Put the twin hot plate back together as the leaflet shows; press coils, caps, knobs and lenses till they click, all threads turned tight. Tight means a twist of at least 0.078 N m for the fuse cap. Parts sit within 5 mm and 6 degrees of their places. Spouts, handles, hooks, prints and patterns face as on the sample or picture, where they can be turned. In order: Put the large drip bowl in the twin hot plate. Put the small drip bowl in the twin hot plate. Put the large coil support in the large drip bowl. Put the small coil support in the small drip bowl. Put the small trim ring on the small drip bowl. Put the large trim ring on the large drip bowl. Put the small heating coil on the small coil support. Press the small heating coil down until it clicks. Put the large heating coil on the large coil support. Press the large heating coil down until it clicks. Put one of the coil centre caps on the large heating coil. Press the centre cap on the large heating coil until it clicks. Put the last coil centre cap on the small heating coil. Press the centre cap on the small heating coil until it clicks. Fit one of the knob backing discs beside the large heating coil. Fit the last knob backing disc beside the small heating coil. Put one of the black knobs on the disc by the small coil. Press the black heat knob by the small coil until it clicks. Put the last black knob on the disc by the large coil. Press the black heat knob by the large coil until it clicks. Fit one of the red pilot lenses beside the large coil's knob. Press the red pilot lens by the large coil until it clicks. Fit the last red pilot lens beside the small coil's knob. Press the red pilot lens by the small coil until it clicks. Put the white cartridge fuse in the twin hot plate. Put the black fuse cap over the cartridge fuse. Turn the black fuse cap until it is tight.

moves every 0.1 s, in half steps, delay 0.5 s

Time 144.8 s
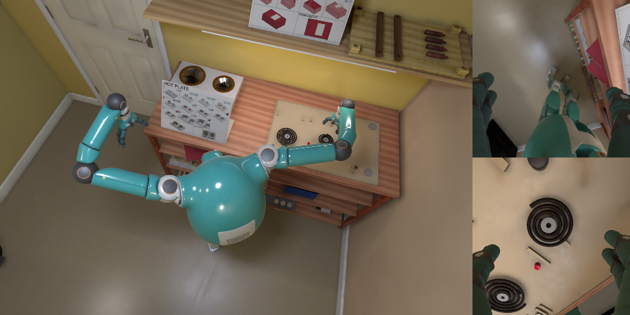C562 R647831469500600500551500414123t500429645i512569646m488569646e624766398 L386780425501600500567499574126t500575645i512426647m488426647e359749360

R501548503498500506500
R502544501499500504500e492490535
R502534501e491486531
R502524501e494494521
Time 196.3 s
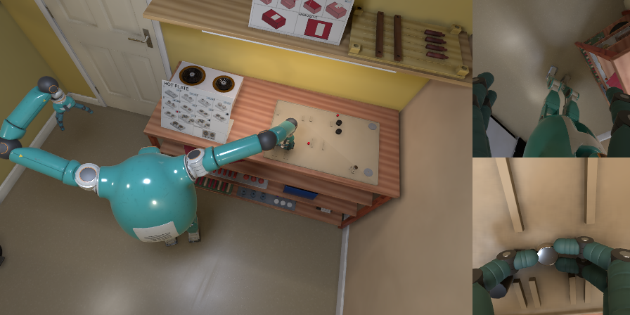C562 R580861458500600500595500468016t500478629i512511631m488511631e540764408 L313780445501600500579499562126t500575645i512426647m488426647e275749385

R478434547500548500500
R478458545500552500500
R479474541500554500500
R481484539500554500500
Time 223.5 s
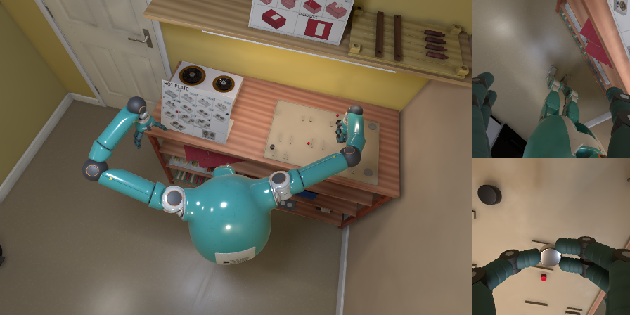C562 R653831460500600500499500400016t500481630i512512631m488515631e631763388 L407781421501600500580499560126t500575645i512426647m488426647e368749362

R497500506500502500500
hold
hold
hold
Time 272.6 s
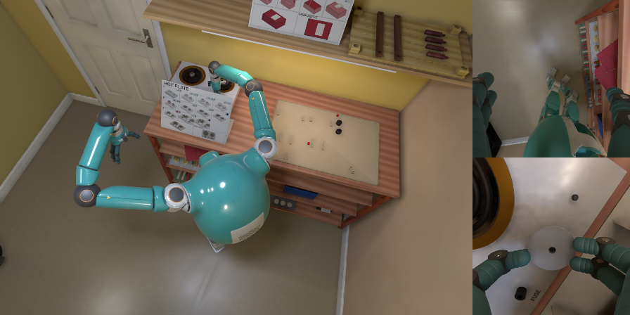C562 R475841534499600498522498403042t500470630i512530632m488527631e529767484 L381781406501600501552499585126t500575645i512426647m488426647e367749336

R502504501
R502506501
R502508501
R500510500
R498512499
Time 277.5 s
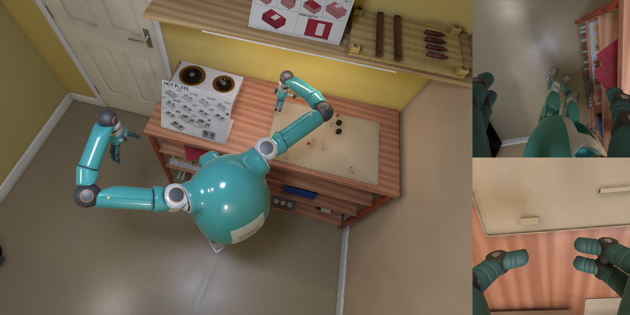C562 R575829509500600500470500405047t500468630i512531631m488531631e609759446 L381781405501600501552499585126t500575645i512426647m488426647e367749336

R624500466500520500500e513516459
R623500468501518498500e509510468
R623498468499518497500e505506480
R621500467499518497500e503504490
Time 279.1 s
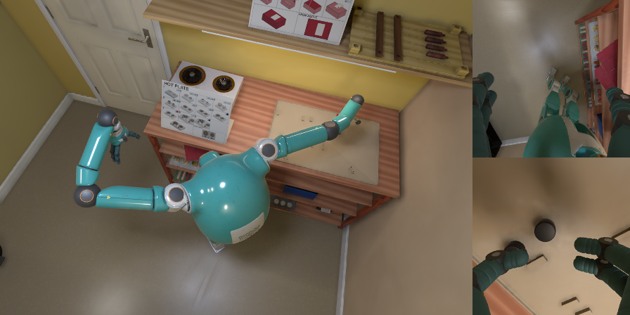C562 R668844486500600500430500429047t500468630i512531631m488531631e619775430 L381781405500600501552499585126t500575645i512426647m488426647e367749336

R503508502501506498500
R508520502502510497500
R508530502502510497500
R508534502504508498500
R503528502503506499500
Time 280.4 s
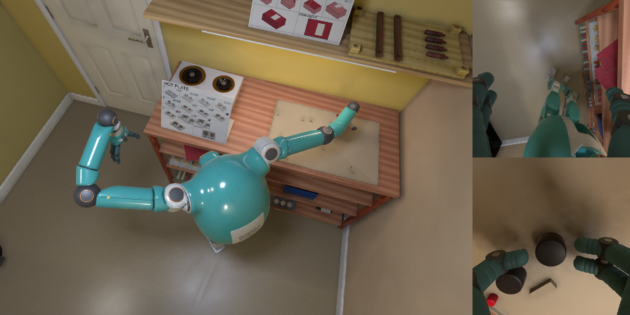C562 R670857487503600503424504435047t500468630i512531631m488531631e617788432 L381781405501600501552499585126t500575645i512426647m488426647e367749336

Rt500505500i500495500m500495500
Rt500505500i500495500m500495500
Rt500504500i500495500m500495500
Rt500503500i500495500m500495500
Rt500503500i500495500m500495500
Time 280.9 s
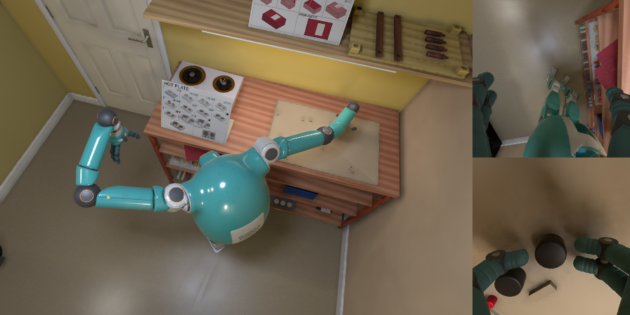C562 R671857486504600503424504435046t500468630i512531631m488531631e617789432 L381781405501600501552499585126t500575645i512426647m488426647e367749336

Ri500495500m500495500
Rt500498500i500495500m500495500
R502500501t500500499i500499500m500499499
Rt500504498i500498499m500497498
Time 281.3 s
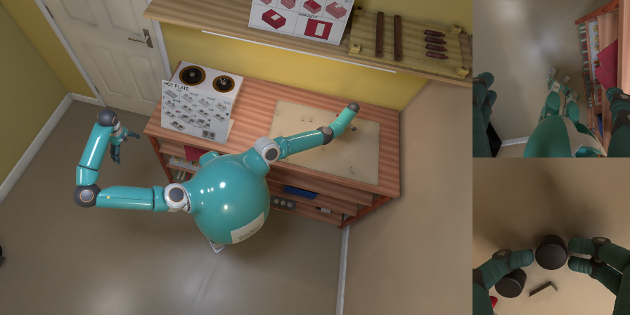C562 R671858487503600503424504435033t500474630i512524630m488524631e617789432 L381781405501600501552499585126t500575645i512426647m488426647e367749336

Rt500508496i500497498m500496497
Rt500508496i500496497m500495497
Rt500509497i500494497m500493497
hold
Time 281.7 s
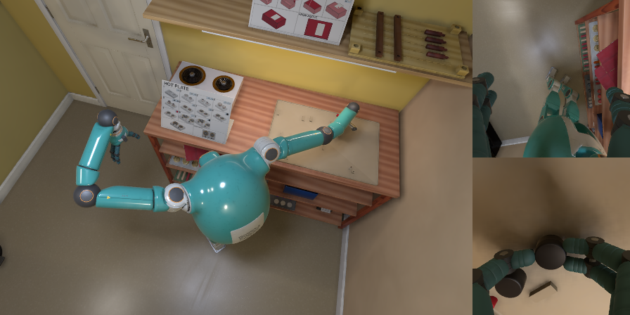C562 R671857486504600503424504435028t500474630i512519631m488519631e617789432 L381781405501600501552499585126t500575645i512426647m488426647e367749336

R500496500t500508498i500493498
R500480500
R498458499m500492497
R489434503
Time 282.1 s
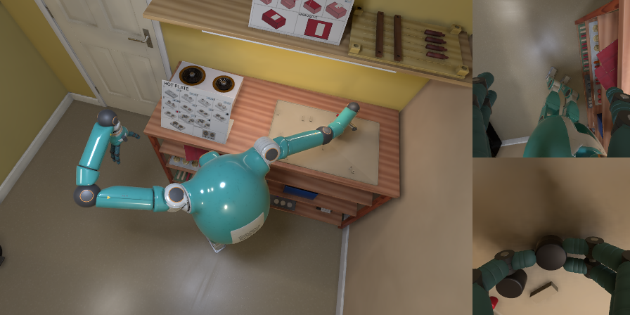C562 R671858487504600503424504435026t500476628i512519630m488520630e617789432 L381781405501600501552499585126t500575645i512426647m488426647e367749336

R477416507e513466470
R452412514
R426418519
R407436524500498500500
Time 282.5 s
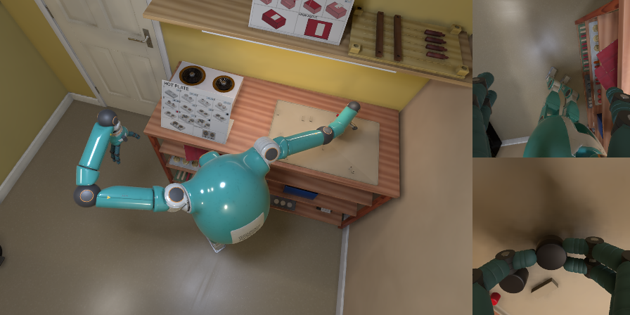C562 R671855487504600503424505435026t500477629i512519631m488520631e617788432 L381781406500600501552499585126t500575645i512426647m488426647e367749336

R396456527500496500500e505464475
R387480531499496502500e502466489
R381496532499496502500e499484502
R381500532501494503500e498496511
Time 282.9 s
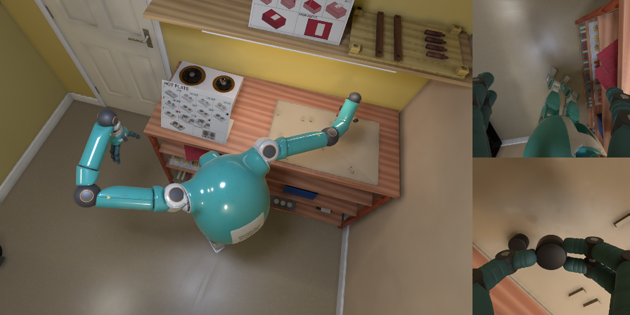C562 R663837489504600503424505435026t500477629i512519631m488520631e620781425 L381781405501600501552499585126t500575645i512426647m488426647e367749336

R384500532501494503500e496496519
R384500532501494503500e493490528
R381500532499494502500e489486538
R382500531500494500500e486482543
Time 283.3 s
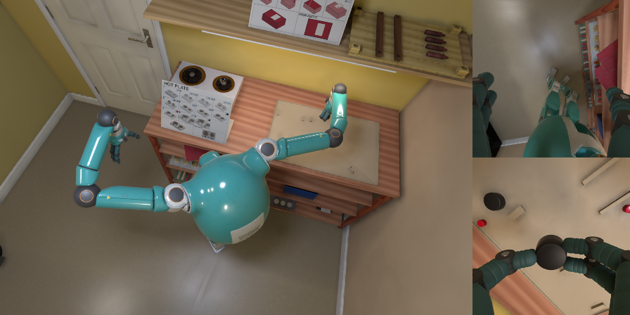C562 R640829494504600502426505433026t500477629i512519631m488520631e621774419 L381781405500600501552499585126t500575645i512426647m488426647e367749336

R384498532502494501500e482478550
R385502530501494503500e475472558
R384498532501494503500
R384498532500494500500
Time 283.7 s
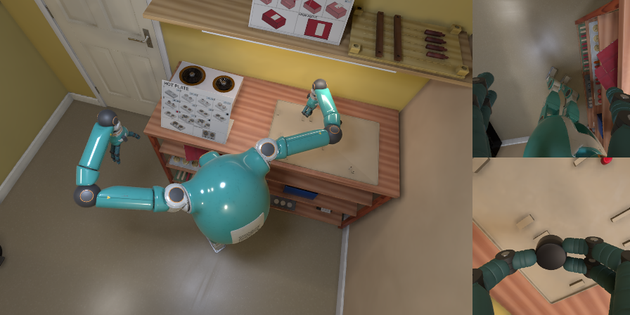C562 R614829501504600503429505430026t500477629i512519631m488520631e620773423 L381781405501600500552499585126t500575645i512426647m488426647e367749336

R384498532500494500500
R384500532502494501500
R384500532502494501500
R384498532502494501500
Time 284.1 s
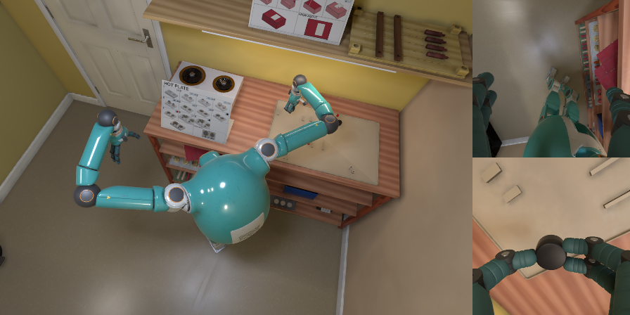C562 R589829507503600503432504427026t500477629i512519631m488520631e616768434 L381781405500600501552499585126t500575645i512426647m488426647e367749336

R384498532502494501500
R384498532502494501500
R384498532499494502500
R382498531499494502500i500493496
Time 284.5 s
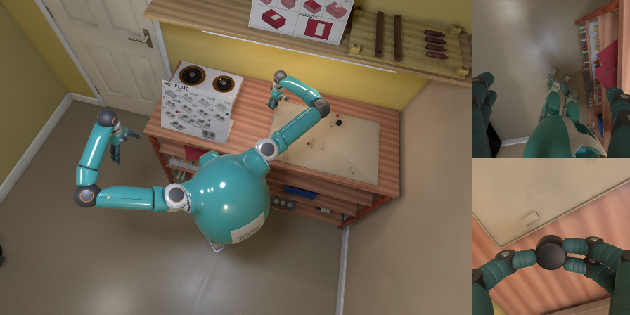C562 R563829513504600503436505424026t500477629i512519631m488520631e606758450 L381781405500600501552499585126t500575645i512426647m488426647e367749336

R382498531502494501500
R384498532502494501500e399494542
R384498532502494501500e393498537
R384498532
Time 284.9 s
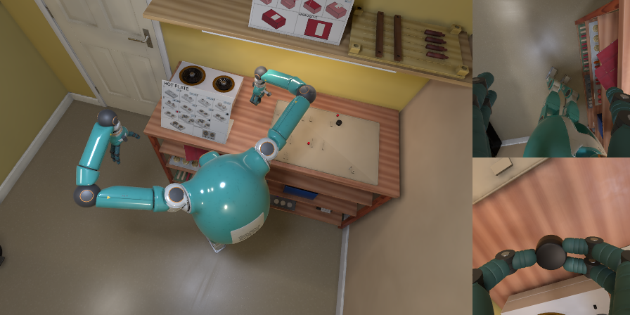C562 R537829520503600503439505421026t500477629i512519631m488520631e589752465 L381781405500600501552499585126t500575645i512426647m488426647e367749336

R384500532502496501500
R388504529
R396508527502496501500
R421522521
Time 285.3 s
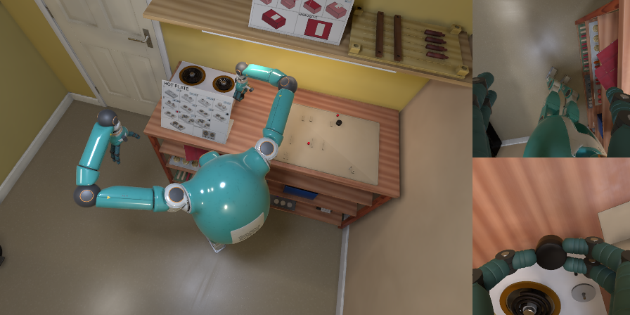C562 R512829526503600503443504418026t500477629i512519631m488520631e568750476 L381781405500600501552499585126t500575645i512426647m488426647e367749336

R445538514
R474544508
R491536504
R499520502
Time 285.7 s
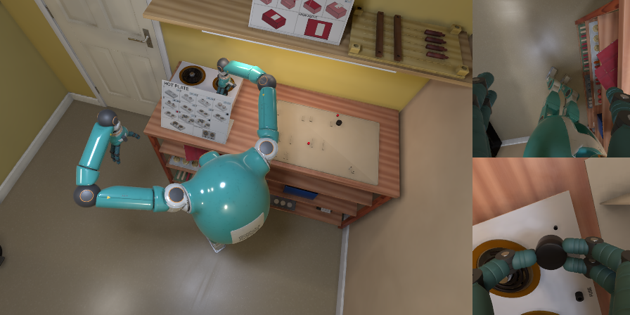C562 R487830532502600503445504417026t500477629i512519631m488520631e543753482 L381781406500600500552499585126t500575645i512426647m488426647e367749336

hold
hold
hold
hold
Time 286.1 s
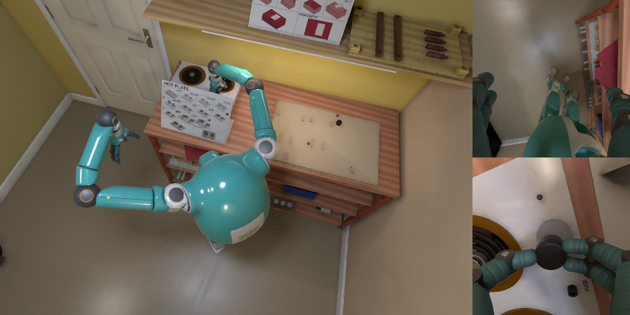C562 R477838535502600503445504416026t500477629i512519631m488520631e529761483 L381781406500600501552499585126t500575645i512426647m488426647e367749336

R502504497
R501508494497498501500
R500510496
R498510499
R500510500
R500512500
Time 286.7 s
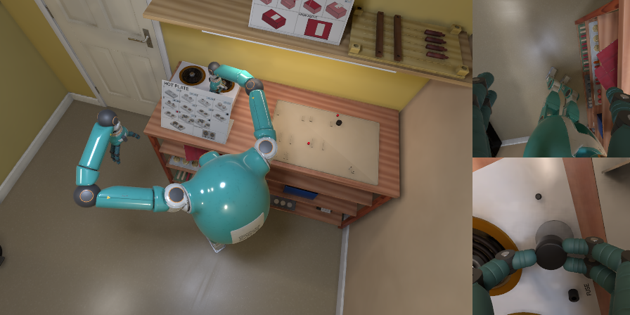C562 R477839535502600504445504416026t500477629i512519631m488520631e529763483 L381781405501600501552499585126t500575645i512426647m488426647e367749336

R500512500
R500512500
R500512500
R501510498
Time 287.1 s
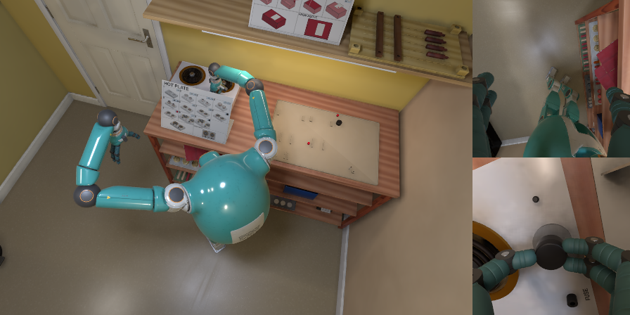C562 R477841534501600502446503416026t500477629i512519631m488520631e529764484 L381781405501600501552499586126t500575645i512426647m488426647e367749336

R500500500
hold
hold
hold
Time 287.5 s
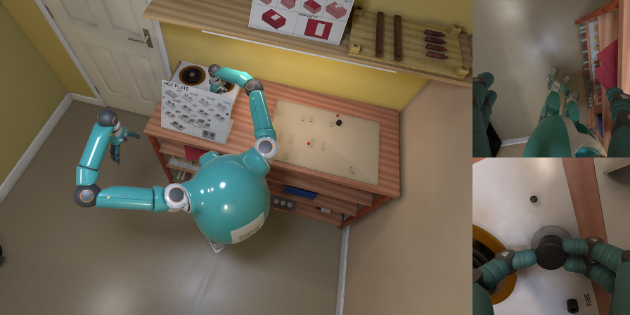C562 R477844534501600502446503416026t500477629i512519630m488519631e529765484 L381781405501600501552499585126t500575645i512426647m488426647e367749336

hold
hold
Rt500509497i500492496m500491496
R500504500t500515494i500487494m500487494
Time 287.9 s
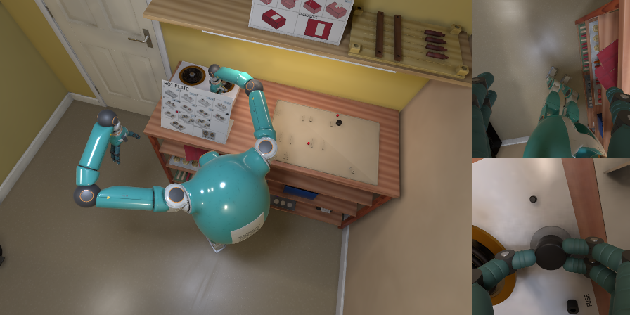C562 R477844534501600502446503416026t500476629i512519630m488519631e529765484 L381781406501600500552499585126t500575645i512426647m488426647e367749336

R501510498t500518491i500484492m500484492
R501514498t500519491 L500500500
R502518501t500519490i500484491m500483491
R502524501m500483492
R502528501
R503532499t500520489i500484493
